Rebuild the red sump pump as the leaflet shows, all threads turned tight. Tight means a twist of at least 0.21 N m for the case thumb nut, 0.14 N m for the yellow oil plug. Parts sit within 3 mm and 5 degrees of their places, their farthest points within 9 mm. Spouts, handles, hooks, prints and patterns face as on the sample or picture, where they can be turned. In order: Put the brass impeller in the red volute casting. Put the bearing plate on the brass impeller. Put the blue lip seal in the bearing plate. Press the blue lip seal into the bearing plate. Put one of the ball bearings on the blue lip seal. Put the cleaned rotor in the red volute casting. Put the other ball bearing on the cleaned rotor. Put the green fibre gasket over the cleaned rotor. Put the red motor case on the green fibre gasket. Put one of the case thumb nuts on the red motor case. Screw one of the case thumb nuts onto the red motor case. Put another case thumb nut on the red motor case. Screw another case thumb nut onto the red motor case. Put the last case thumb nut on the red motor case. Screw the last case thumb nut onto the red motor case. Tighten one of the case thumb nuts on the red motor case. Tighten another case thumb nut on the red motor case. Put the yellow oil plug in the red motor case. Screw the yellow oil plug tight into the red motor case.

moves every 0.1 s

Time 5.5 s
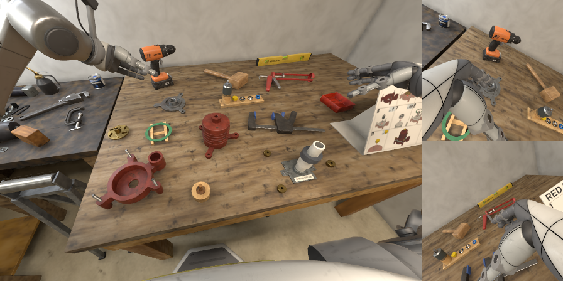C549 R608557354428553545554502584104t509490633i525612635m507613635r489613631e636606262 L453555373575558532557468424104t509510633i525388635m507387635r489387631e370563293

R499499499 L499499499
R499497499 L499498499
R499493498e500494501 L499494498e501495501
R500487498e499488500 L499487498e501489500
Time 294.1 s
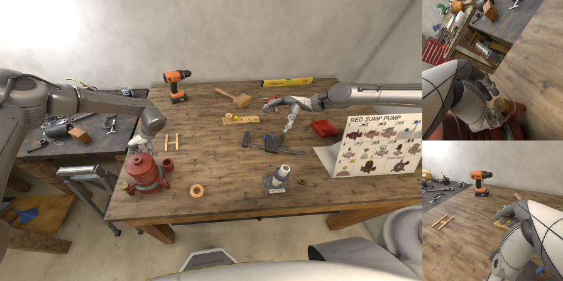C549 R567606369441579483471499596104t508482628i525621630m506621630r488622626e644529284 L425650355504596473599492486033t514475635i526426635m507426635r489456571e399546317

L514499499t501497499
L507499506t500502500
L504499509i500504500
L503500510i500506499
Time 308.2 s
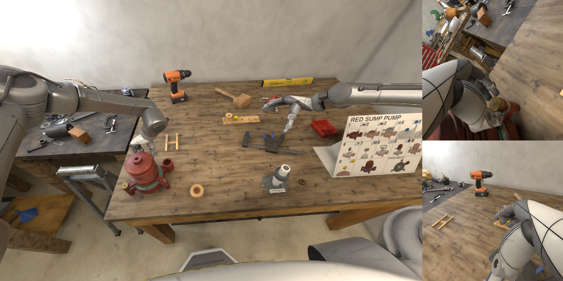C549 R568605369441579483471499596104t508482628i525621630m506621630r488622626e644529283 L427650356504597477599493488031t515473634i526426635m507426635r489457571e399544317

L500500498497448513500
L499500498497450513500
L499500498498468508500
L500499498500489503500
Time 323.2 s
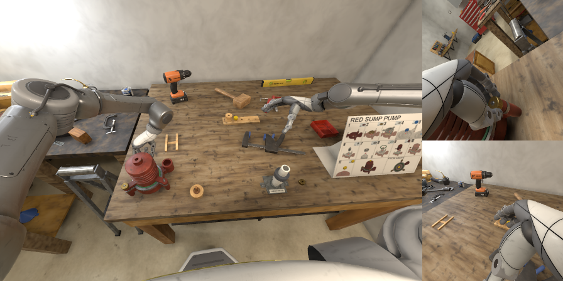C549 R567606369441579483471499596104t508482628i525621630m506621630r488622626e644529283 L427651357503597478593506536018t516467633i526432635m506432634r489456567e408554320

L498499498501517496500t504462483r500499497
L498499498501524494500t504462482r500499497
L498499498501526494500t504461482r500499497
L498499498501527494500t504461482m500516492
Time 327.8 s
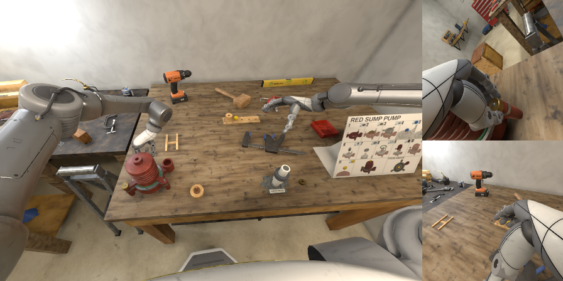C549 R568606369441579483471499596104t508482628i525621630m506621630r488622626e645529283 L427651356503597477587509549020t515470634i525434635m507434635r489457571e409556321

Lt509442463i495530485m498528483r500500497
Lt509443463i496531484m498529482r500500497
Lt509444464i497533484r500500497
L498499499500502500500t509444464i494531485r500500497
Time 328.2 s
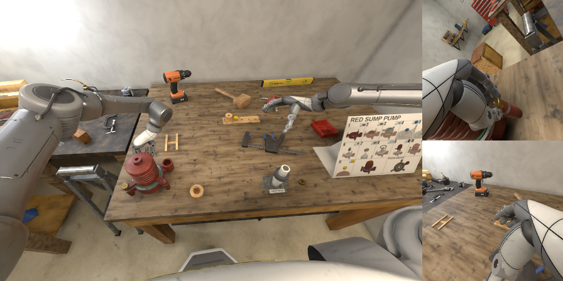C549 R567606369441579483471499596104t508482628i525621630m506621630r488622626e644529283 L427651356503597478587509549017t516467633i526434635m507434635r489456566e409556321

L498499499501510498500t509444464i494530485r500499497e500492500
L499499498501519495500t509444463r500499497
L499499498501524494500t509444463r500499497
L499498498501525494500t509444463r500499497
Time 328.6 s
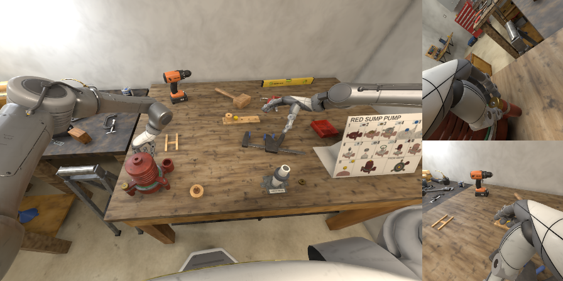C549 R567606369441579483471499596104t508482628i525621630m506621630r488622626e644529283 L427651356503597478595504531017t516467633i526435635m506434635r489455563e407551320

L499498498501525495500t509444463
L499499498501525494500t509444463r500499499
L499499498501525494500t509444463m499528483r500499499
L499498498501524494500t509444463
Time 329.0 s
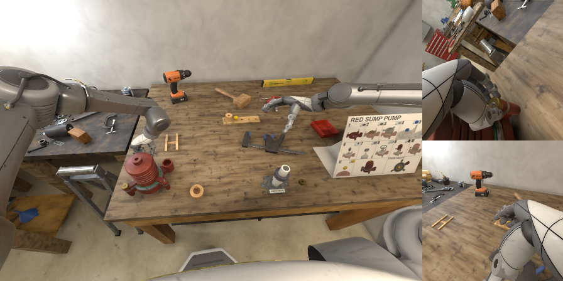C549 R567606369441579483471499596104t508482628i525621630m506621630r488622626e644529283 L427651356503598478600496494017t516468634i526435635m506435634r489454561e402546318

L499499498500515496500t509444463m499527484
Lt509444463
Lt509444463
Lt509444463
Lt506453475i496523490m500521489
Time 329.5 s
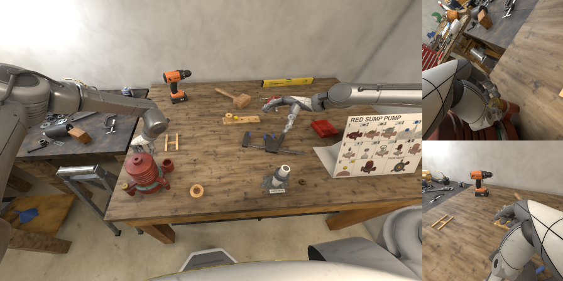C549 R568606369441579483471499596104t508482628i525621630m506621630r488622626e644529283 L427651356502598478597493478017t516468634i526434635m505436634r489454560e401544317

Lt501483495i498508497m500508497
Lt500501500i499500500m501500500
Li498499500m501499500
L499499498500501499500i499499500
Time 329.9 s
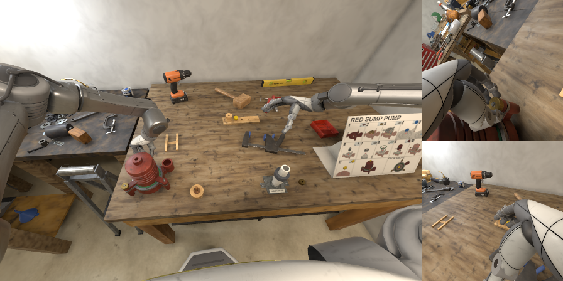C549 R568606369441579483471499596104t508482628i525621630m506621630r488622626e645529283 L427650356503598478597492477021t515471634i527433635m506434635r489454560e400544317

Lt500500499m500499500
Lt500501500i499498500m500497500
Lt499505500i499493500m500493500r500501503
Li499491500m501491500r500501506
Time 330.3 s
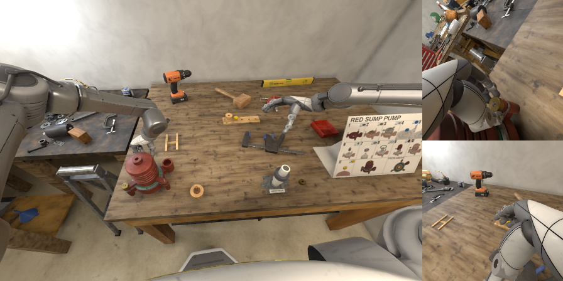C549 R568606369441579483471499596104t508482628i525621630m506621630r488622626e645529283 L427650356503598478597492477026t515472634i526430635m506431635r489454560e400544317

Lt500502500i499494500m501495500r500501507
Lt500499500i500499500r500501506
Li500502500r500501505
Lt500498500r500501504
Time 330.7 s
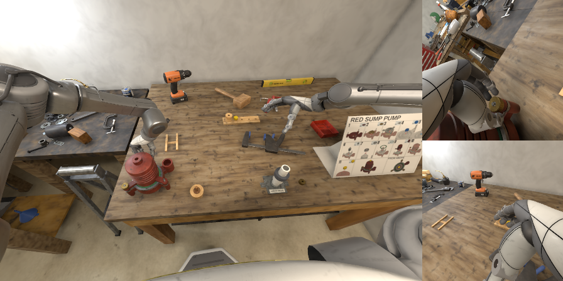C549 R568606369441579483471499596104t508482628i525621630m506621630r488622626e645529283 L427650356503598478597492477033t515474634i525425635m507426635r489456569e400544317

hold
hold
L499493500500495500500
L498487502500489500500
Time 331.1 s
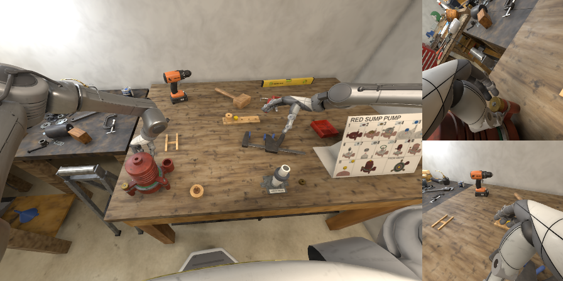C549 R568606369441579483471499596104t508482628i525621630m506621630r488622626e645529283 L427650356503598478597492478031t515473634i525425635m507426635r489456571e400543317

L498481504500487500500
L498477504500488500500
L498479504500490500500
L498486502500493500500
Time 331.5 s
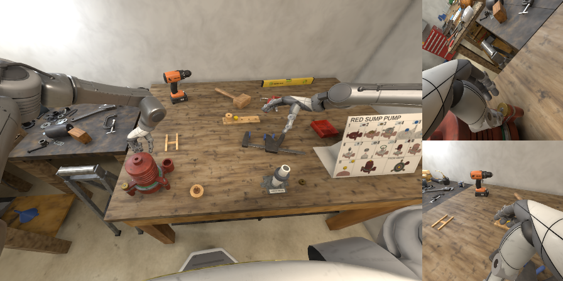C549 R568606369441579483471499596104t508482628i525621630m506621630r488622626e645529283 L427641359507598479600492497031t515473634i525425635m507426635r489456571e400540317

L498493501
L499497500
hold
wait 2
Rt500501501i500499501r500498501
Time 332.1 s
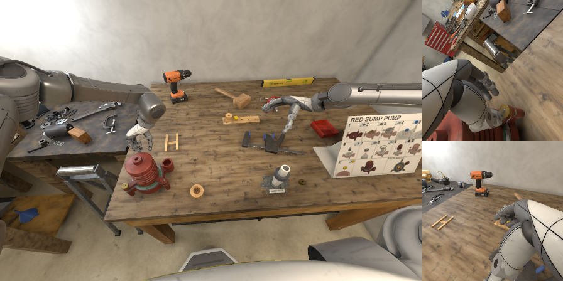C549 R568606369441579483471499596104t508482628i525621630m506621630r488622626e645529283 L427639359508598479600492500031t515473634i525425635m507426635r489456571e400539317

Rt500503502i500496502m500497501r499477503
Rt501506504i501493504m500494503r499438487
Rt501507504i501492504m500493504r500429461
Rm500494504r501449445
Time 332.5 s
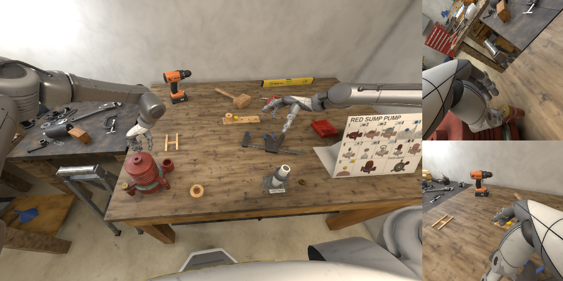C549 R568606369441579483471499596104t508486632i526616634m506616633r487563615e645529283 L427639359508598479600492500031t515473634i525425635m507426635r489456571e400539317

Rr502480457
hold
Rt500501500r501499494
hold
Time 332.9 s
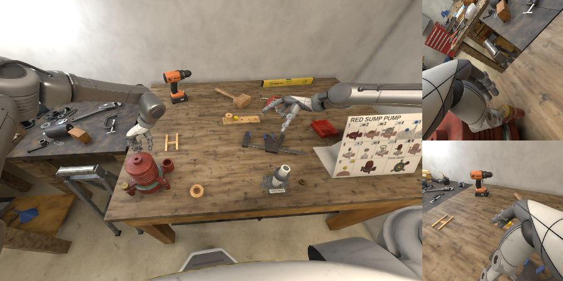C549 R568606369441579483471499596104t509490633i526612635m506613635r489543572e645529283 L427639359508598479600492500031t515473634i525425635m507426635r489456571e400540317

R499499499501500499500
R500499500503498498500
R500499500505496496500
R501500502508494494500
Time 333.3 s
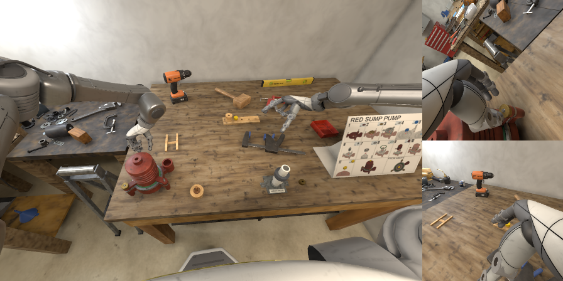C549 R568606369443580484469497595104t509490633i526612635m506613635r489543572e645529283 L427639359508598479600492500031t515473634i525425635m507426635r489456571e400540317

R502500503511492492500e500506503
R503500505514490490500
R503499506517488488500
R503498508520486486500e500505502
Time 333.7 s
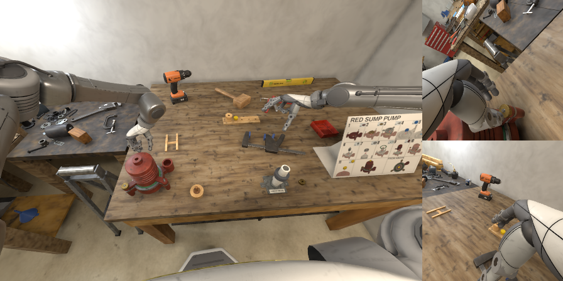C549 R570607373459591495452483586104t509490633i526612635m506613635r489543572e645531284 L427639359508598479600492500031t515473634i525425635m507426635r489456571e400540317

R504496509522484484500e500509503
R503494510525482482500
R502492512527481481500
R501489513529480479500e500508503
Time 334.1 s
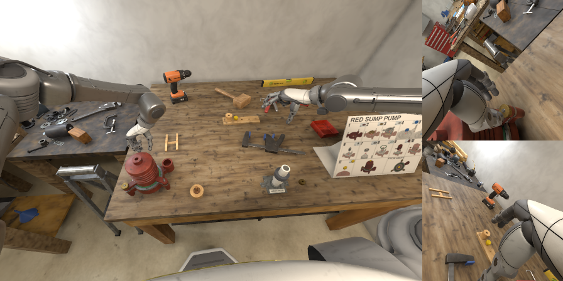C549 R573605379483596522426473561104t509490633i526612635m506613635r489543572e645532283 L427639359508598479600492500031t515473634i525425635m507426635r489456571e400539317

R500486514531478477500e500509503
R498482514533476476500e501509501
R495476514535476475500
R493472512537476474500
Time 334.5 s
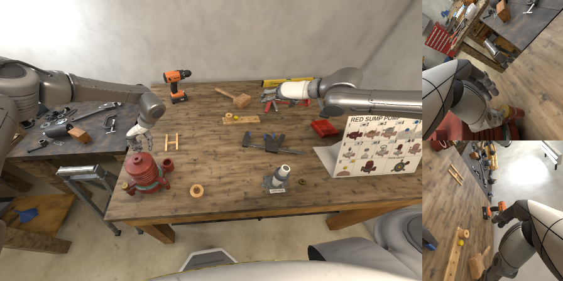C549 R574596388501577564403486518104t509490633i526612635m506613635r489543572e646535282 L427639359508598479600492500031t515473634i525425635m507426635r489456571e400539317

R490467509539476473500
R487462505540475473500
R485459499541475472500
R483459492541475472500
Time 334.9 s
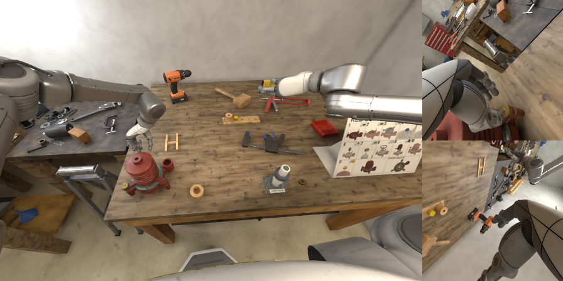C549 R569578392493528596406529485104t509490633i526612635m506613635r489543572e647537280 L427639359508598479600492500031t515473634i525425635m507426635r489456571e400539317

R480461485540475472500
R478465478540474471500
R477473471539473470500
R477484465538473468500e503500492
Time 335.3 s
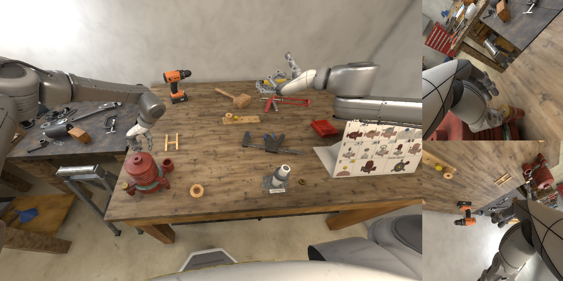C549 R558562383457482588438577485104t509490633i526612635m506613635r489543572e649536275 L427639359508598479600492500031t515473634i525425635m507426635r489456571e400539317

R479495461536473467500e503500492
R482507459534472466500e503499492
R487515459532472465500e502499493
R493524461530473464500e502497493
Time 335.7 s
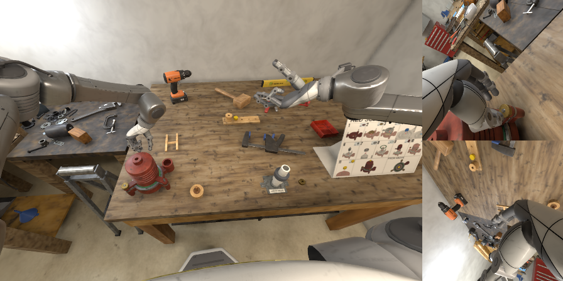C549 R549562367420477555480597512104t509490633i526612635m506613635r489543572e650534270 L427639360508598479600492500031t515473634i525425635m507426635r489456571e400540317

R500532464528474463500e501496494
R507537468525475463500e501497494
R515540473523476463500e500496495
R522540479521477463500e500497496
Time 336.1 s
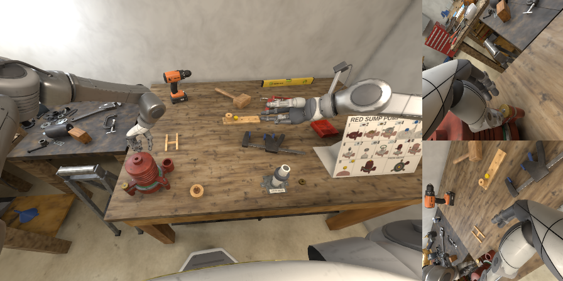C549 R551581349403520513524580555104t509490633i526612635m506613635r489543572e651531266 L427639360508598479600492500031t515473634i525425635m507426635r489456571e400539317

R528538484518479464500e501497496
R533536489516480465500e501498497
R536531493515482466500e500499498
R537527496513484468500e500500499
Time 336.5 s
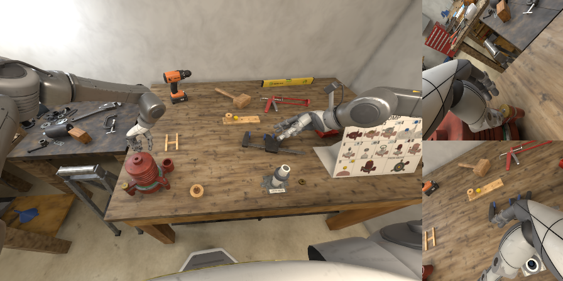C549 R566600344425566497537545582104t509490633i526612635m506613635r489543572e651528263 L427639360508598479600492500031t515473634i525425635m507426635r489456571e400540317

R537521499511486470500e500500499
R537516502510488473500
R535511504508490475500
R531508504507491478500
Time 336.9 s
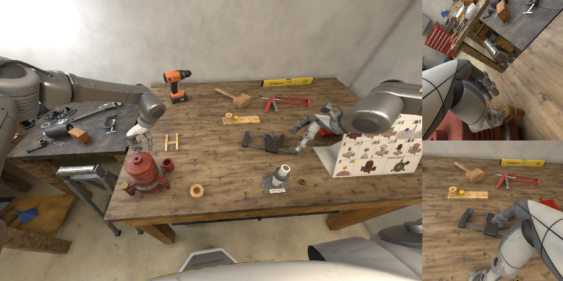C549 R582608344455589497533520592104t509490633i526612635m506613635r489543572e650525262 L427639360508598479600492500031t515473634i525425635m507426635r489456571e400539317

R527505504506493481500
R523502504505494484500
R518500503504496487500
R513500501503497490500
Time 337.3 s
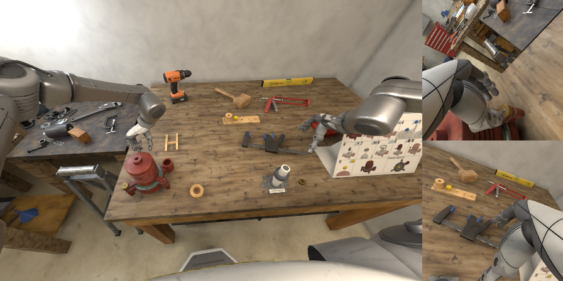C549 R596611347483598502526503597104t509490633i526612635m506613635r489543572e650524261 L427639360508598479600492500031t515473634i525425635m507426635r489456571e400539317

R507499500502498494500
R502499500
hold
hold
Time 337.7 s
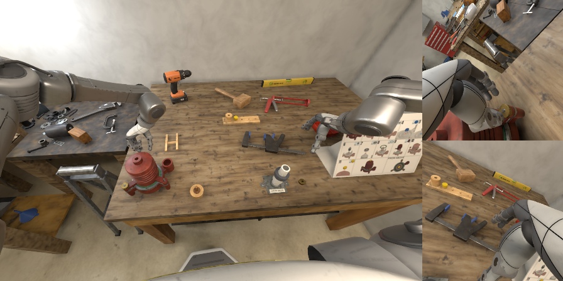C549 R598611348488599503524500597104t509490633i526612635m506613635r489543572e650524261 L427639360508598479600492500031t515473634i525425635m507426635r489456571e400539317

R500500498t500501501
R502506495t501507501i500497501m500496500
R504514492t502510501i500493501m500493500
R507525488t502511501i500490501m500490500
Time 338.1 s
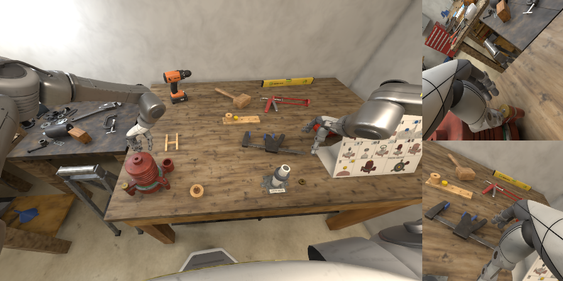C549 R599614346488599503524500597098t509494634i526609636m506609635r489543572e650524261 L427639360508598479600492500031t515473634i525425635m507426635r489456571e400539317

R511533485t501507500i500491499m500489500
R513538483i500492499m500489500
R513540482t500501498i500491499m500489500
R513540482t501505500i500490500m501489500e506524498
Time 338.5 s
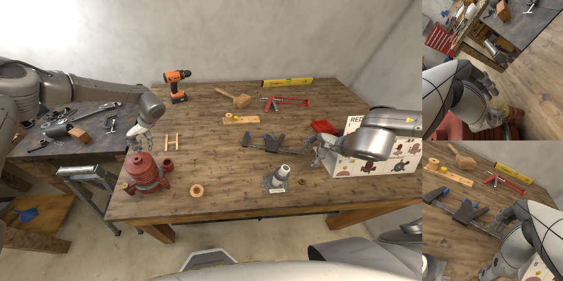C549 R605631340488599503524500597078t511502634i526597635m506596635r489543572e651528261 L427639360508598479600492500031t515473634i525425635m507426635r489456571e400539317

R512538483t501508500i500489500m501489500e506524498
R511533485t502511500i500489500m500489500e504523499
R508526488t502510500i500489500m500493500
R505519490t502510500i500495500m500495500
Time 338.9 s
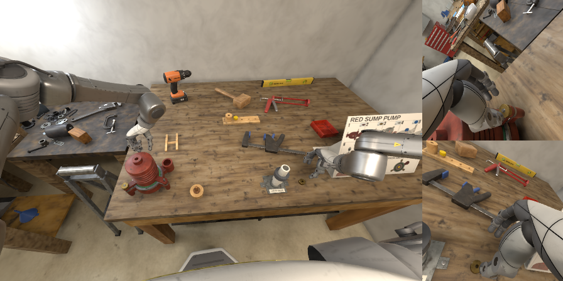C549 R610646334487599503524500597054t512513634i526583635m507583635r489543572e653537260 L426639360508598479600492500031t515473634i525425635m507426635r489456571e399540317

R503511493t502510500i500496500m500496500
R501505496t501514498i499493499m500491498r500500498
Rt500499500i500499500m500499500r500500499
Rt500498500i500500501m500501500
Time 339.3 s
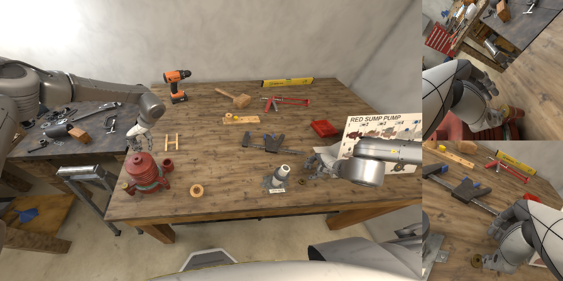C549 R611650332488599503524500597034t514525633i525576635m507576634r489543571e653539259 L426639360508598479600492500031t515473634i525425635m507426635r489456571e400540317

Rt500503500i500499500m500499500
Rt500502500i500501500m500501500r500500501
hold
R500498498i500502500
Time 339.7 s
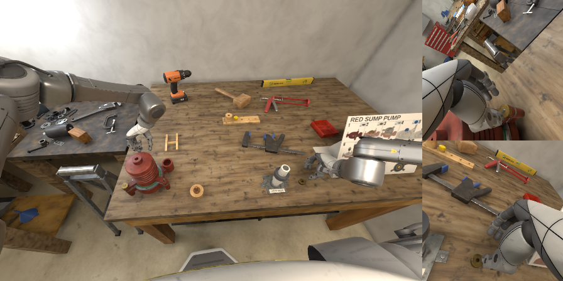C549 R611650332488599503524500597037t514524634i525578635m507578635r489543571e653539259 L426639360508598479600492500031t515473634i525425635m507426635r489456571e400540317

hold
hold
hold
R499505495
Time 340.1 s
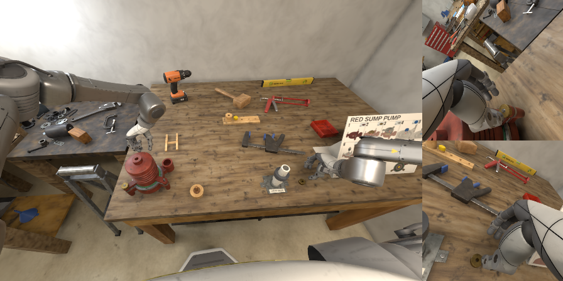C549 R611649332488599503524500597039t514523634i525579635m507579635r489543571e653539259 L427639360508598479600492500031t515473634i525425635m507426635r489456571e400540317

R500513491
R500521491
R499526495
R499526497
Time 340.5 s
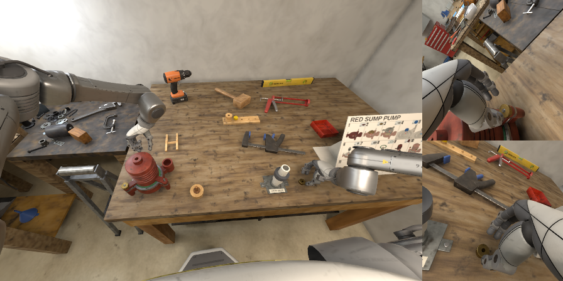C549 R611658330488599503524500597039t514523634i525579635m507579635r489543571e654547258 L427639360508598479600492500031t515473634i525425635m507426635r489456571e400540317

R499522499
R499516499
R499511499500500499500
R499505498
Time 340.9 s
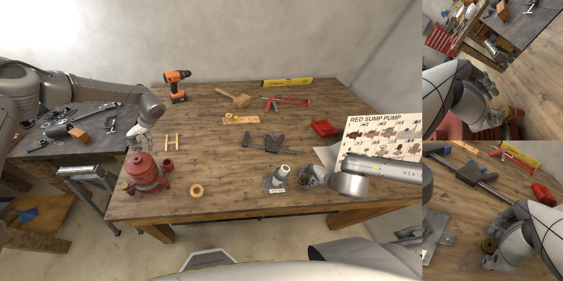C549 R611667330488599503524500597039t514523634i525579635m507579635r489543571e654556258 L426639360508598479600492500031t515473634i525425635m507426635r489456571e399540317

hold
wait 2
R499499499t500503500i500497500m500497500
Rt501504500i500496500m500496500
Ri500496500m500495500
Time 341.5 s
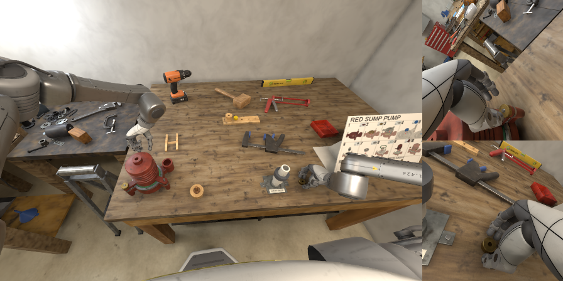C549 R611667330488599503524500597033t515526634i525576635m507576635r489543571e654556258 L426639360508598479600492500031t515473634i525425635m507426635r489456571e400540317

Rt500503500i500496500m500495500
Rt500503500i500496500m500496500
Ri500496500m500496500
Rt500503500i500496500m500495500
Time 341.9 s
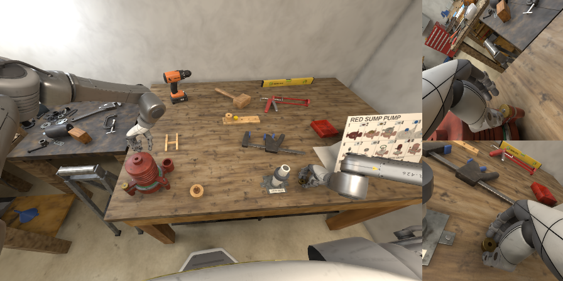C549 R611667330488599503524500597025t515529634i525571635m507571635r489543571e654556258 L427639360508598479600492500031t515473634i525425635m507426635r489456571e400540317

Rt500503500i500496500
Ri500495500m500495500
Ri500499500m500499500
Rt501510497i499496498m500496498r500501498
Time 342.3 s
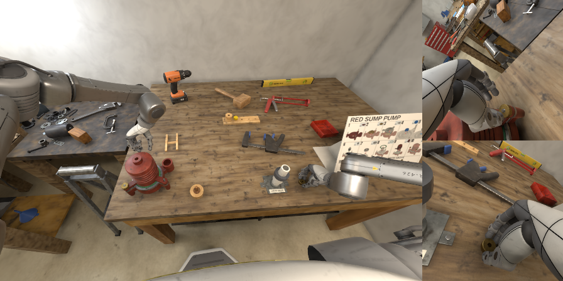C549 R611667330488599503524500597023t515529634i526569636m507568636r489543571e654556258 L427639360508598479600492500031t515473634i525425635m507426635r489456571e400540317

Rt502519494i499493497m499493496r500500497
R499497498t502521494i499491497m499491496r500500497
R499493499t502519494i499490497m499490496r500500497
R499489499t501519494r500500497
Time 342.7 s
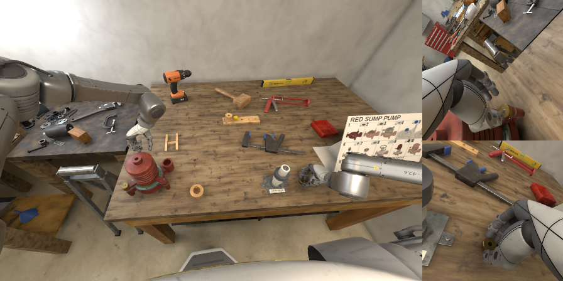C549 R611665330488599503524500597019t516532633i526569635m506567635r489544568e654555258 L426639360508598479600492500031t515473634i525425635m507426635r489456571e399540317

R499486499t501518494r500500497
R499485498t501518494i498490497r500500497
R499486499t501518494r500501497
R499490499t501518494r500501497
